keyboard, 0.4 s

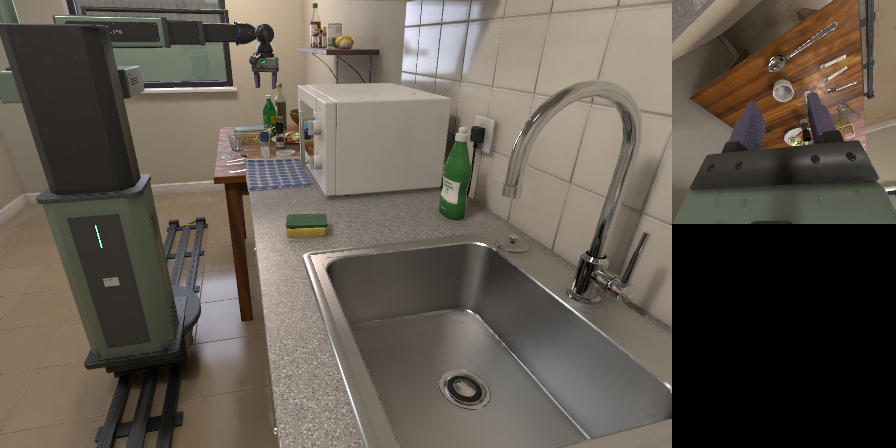R -277 151 1639, -3 100 3, -100 -3 8, 54. Base. Camera 1314, 0 42 91, 100 0 0

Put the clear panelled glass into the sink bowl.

> a51 w79 i1 e16 j2 x10
